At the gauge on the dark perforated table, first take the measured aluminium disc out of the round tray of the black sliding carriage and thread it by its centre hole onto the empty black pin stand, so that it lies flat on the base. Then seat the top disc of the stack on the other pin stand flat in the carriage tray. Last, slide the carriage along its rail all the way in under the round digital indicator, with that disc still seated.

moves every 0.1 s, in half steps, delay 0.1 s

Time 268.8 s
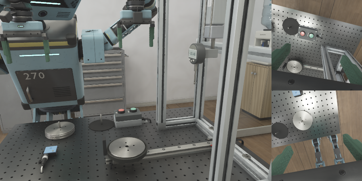C517 R410527424500600500402500479110e333486426 L501518452500600501598500522110e514478527

hold
R484500496 L499516502494502501500
R459500492 L495542505483508506500
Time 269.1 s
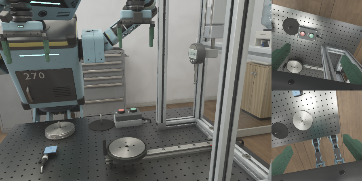C517 R409527424500600500402500479110e333486426 L501519452500600500598500522110e514478527

R435500487 L491562506476512510500
R424500484 L487570507472514511500
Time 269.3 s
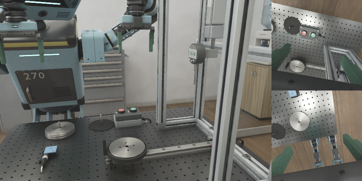C517 R401527422501600500402500479110e325486425 L500527453495599490598506516110e519488532

R417500481e421506499 L484570504471516509500
R417500481e420506503 L485566499473518509500
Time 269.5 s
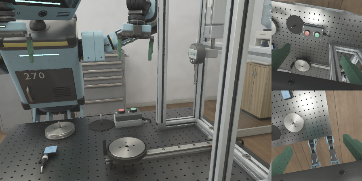C517 R395527421501600500402501479110e321487425 L498533454492598482599510511110e522494535

R426500483e431510505 L484562496473518509500
R443500487e448510505 L484558494475518506500
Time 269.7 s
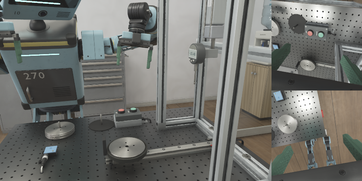C517 R384527418501600500402501479110e308488425 L496541453486594470599515501110e528519537

R467500492 L483556488476520504500
R487500497 L481552482476524502500
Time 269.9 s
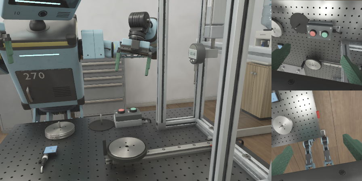C517 R380527417501600500402501479110e304489426 L494547452481591462598517492110e528536535

L479546474479526499500
L479540464480526495500
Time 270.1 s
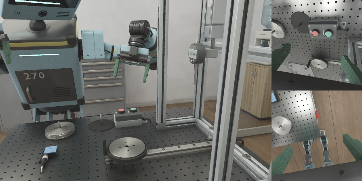C517 R379527417501600500402500479110e304489426 L492553449477587456597515480110e526546534

L479530458482526492500
L481520455487526491500
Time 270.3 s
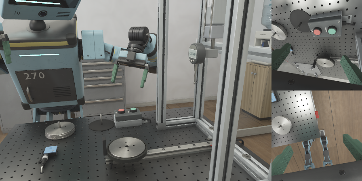C517 R379527417500600500402500479110e304489426 L489556445475585453595511470110e526548533

L485512456491522490500
L488506462494518491500
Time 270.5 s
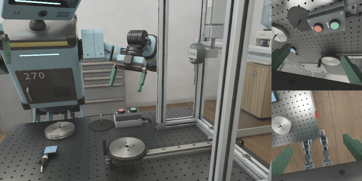C517 R379527417500600500402500479110e304489426 L487558440474584452592506461110e527543532

L490502461496516491500
L493500454497516486500
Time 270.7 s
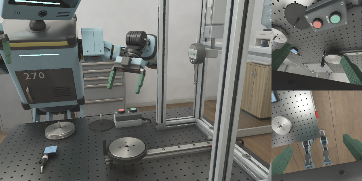C517 R379527417500600500402500479110e304489426 L486558436474584453589502455110e527543527

L490498443498518484500
L488496433500520482500
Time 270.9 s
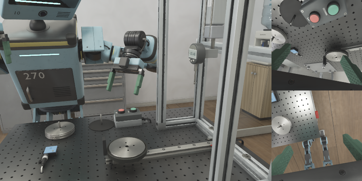C517 R379527417500600500402500479110e304489426 L485558429476585454586496449110e526547517

L488496427503522477500
L489494422504522474500
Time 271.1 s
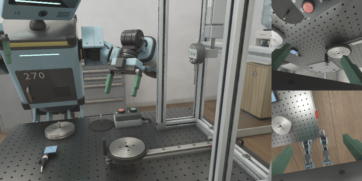C517 R379527417500600500402500479110e304489426 L484558423478587455582491443110e524549511

L493494419504522474500
L496498418506522474500
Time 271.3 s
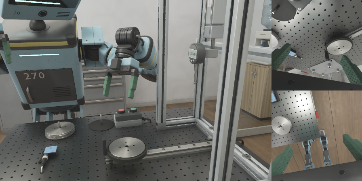C517 R379527417500600500402500479110e304489426 L483557415483589458575484436110e521550499

L499502420508522473500
L503506421510520473500
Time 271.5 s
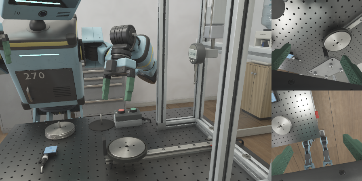C517 R379527417500600500402500479110e304489426 L482557403490593463565478427110e514548483

L508514424512520474500
L511520427513522478500
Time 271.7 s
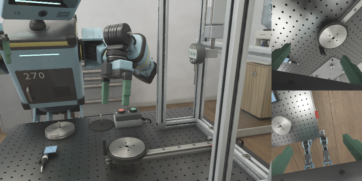C517 R379527417500600500402500479110e304489426 L483557397496594467559476423110e511546478

L515528435516522482500
L519536444519522485500
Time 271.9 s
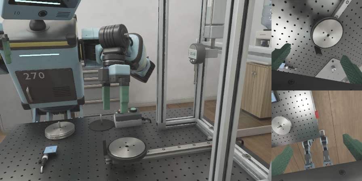C517 R379527417500600500402500479110e304489426 L484561387501597475548477415110e503542468

L524540455520522491500
L525542467521524495500
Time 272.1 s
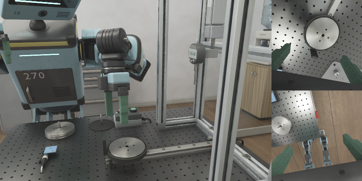C517 R379527417500600500402500479110e304489426 L486565382503598483539483410110e498539462

L526538481520522499500
L527532491519520503500
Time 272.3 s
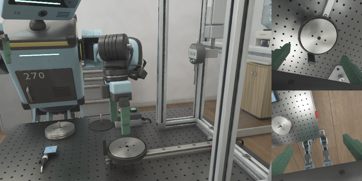C517 R379527417500600500402500479110e304489426 L488568380504599489532488406110e496538460

L522522497517516504500
L513512501511512503500
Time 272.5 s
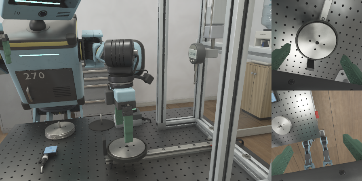C517 R379527417500600500402500479110e304489426 L491571379501600498524498403110e490534455

L507506502507506502500
hold
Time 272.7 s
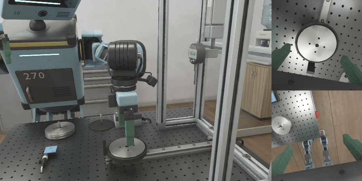C517 R379527417500600500402500479110e304489426 L492572379500600500522500402110e489534455

hold
L500504500
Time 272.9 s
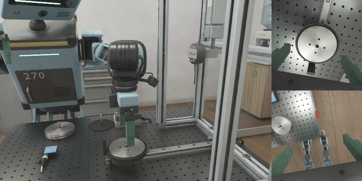C517 R379527417500600500402500479110e304489426 L492572379500600501522501402110e488533454

L500522500498500499500
L500542500
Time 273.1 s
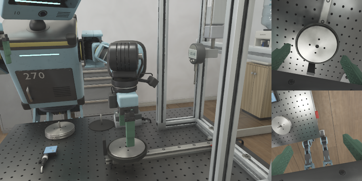C517 R379527417500600500402500479110e304489426 L492573379500600501522501402110e488533454

L500544498
L500534498
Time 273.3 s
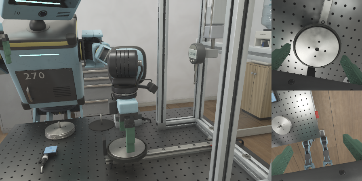C517 R379527417500600500402500479110e304489426 L492579379500600500522500402110e489537455

L500526500
L500520500
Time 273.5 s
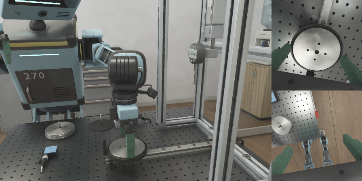C517 R379527417500600500402500479110e304489426 L492582379500600500521500402110e489539456

L500510500
hold
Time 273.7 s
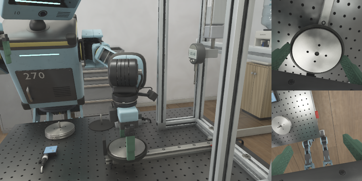C517 R379527418500600500402500479110e304489426 L492582379500600500521500402110e489539456

R500500498
hold
L500508500500500500460
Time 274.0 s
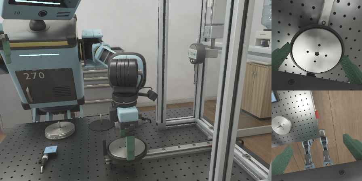C517 R379527417500600500402500479110e304489426 L492582379500600500521500402110e489539456

L500508500500500500460
L500508500500500500460
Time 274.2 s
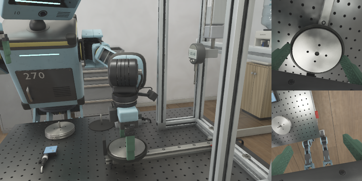C517 R379527417500600500402500479110e304489426 L492582379500600500521500402105e489539456

L500508500500500500490
L502508500500500500490
L502508500500500500490
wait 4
L500486500
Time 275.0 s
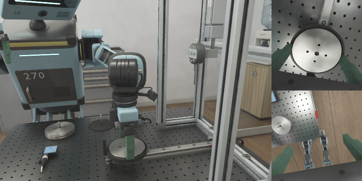C517 R379527417500600500402500479110e304489426 L492582379500600500521500402104e489539456

L500464500
L497436505
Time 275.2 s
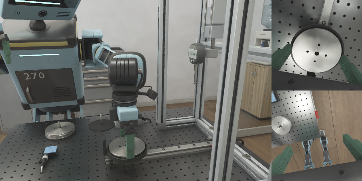C517 R379527417500600500402500479110e304489426 L492580379500600500521500402104e489539456

L491426515
L484444535e537490526
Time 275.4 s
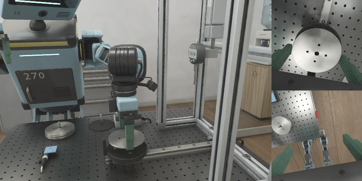C517 R379527417500600500402500479110e304489426 L492573380500600500521500402104e490536455

L475476556500500500500e559506545
L466496572e565508556
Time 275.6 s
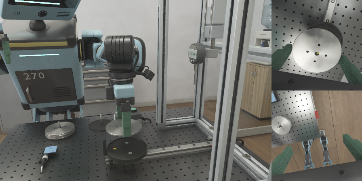C517 R379527417500600500402500479110e304489426 L489568387501600499521499402104e497535461

L460498582e567494564
L456500589e563484563
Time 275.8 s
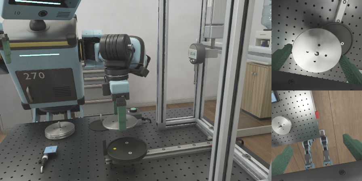C517 R379527417500600500402500479110e304489426 L486567393501600499521499402104e501535464

L455502592e554478559
L455504593e544486555
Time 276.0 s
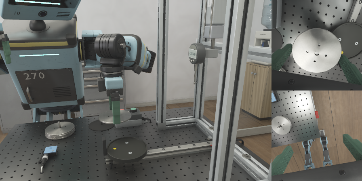C517 R379527417500600500402500479110e304489426 L480568406501600499521499402104e511532474

L455502592e535498549
L455502592e530504546
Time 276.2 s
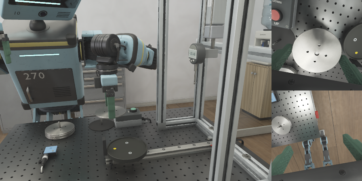C517 R379527417500600500402500479110e304489426 L475568416501600499521499402104e515532479

L455502592
L456506587
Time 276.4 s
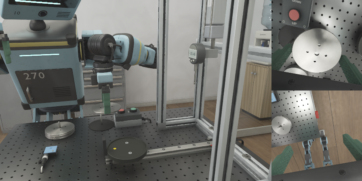C517 R379527417500600500402500479110e304489426 L470568426501600499521499402104e518533484

L461516577
L472528561
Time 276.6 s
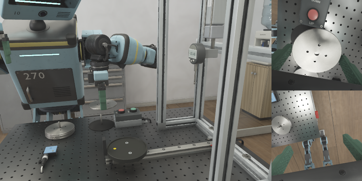C517 R379527417500600500402500479110e304489426 L466570435501600499521499402104e519534487

L485536531
L496532507
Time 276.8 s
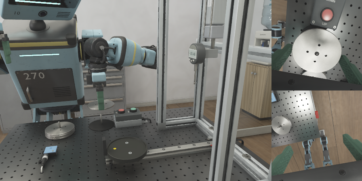C517 R379527417500600500402500479110e304489426 L464574439501600500521499402104e520535489

L498516499
L500504500
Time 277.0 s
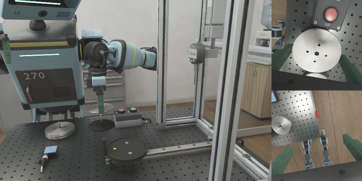C517 R379527417500600500402500479110e304489426 L464576439501600500521500402104e520536490

hold
L500500500
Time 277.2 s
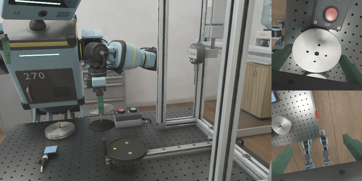C517 R379527417500600500402500479110e304489426 L464576439500600500521500402104e520536490

L500506498
L498518499
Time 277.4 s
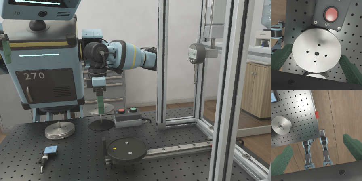C517 R379527417500600500402500479110e304489426 L464576439500600500521500402104e520537490

L498526500
L500526500
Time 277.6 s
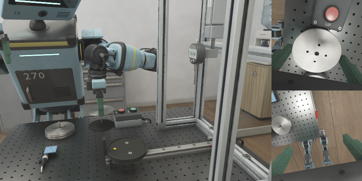C517 R379527417500600500402500479110e304489426 L464579439501600500521500402104e520538490

L500524500
L500528500
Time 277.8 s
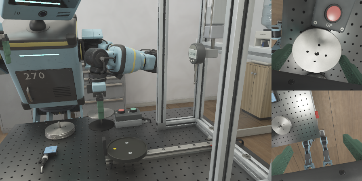C517 R379527417500600500402500479110e304489426 L464581438500600500521500402104e520538490

L500536500
L500542500
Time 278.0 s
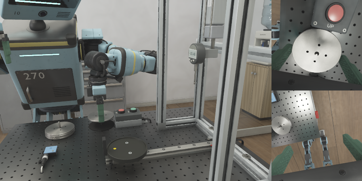C517 R379527417500600500402500479110e304489426 L464585439500600500521500402104e520540490

L500538500e501508506
L500528500
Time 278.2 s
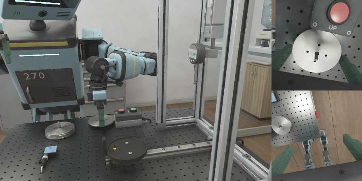C517 R379527417500600500402500479110e304489426 L464590439500600500521500402104e520542491

L500518500
hold
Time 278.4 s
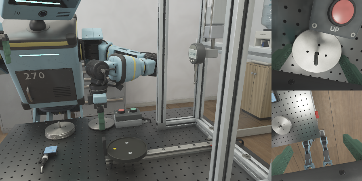C517 R379527417500600500402500479110e304489426 L464593438500600500521500402104e520542492

hold
L500502500500502500510
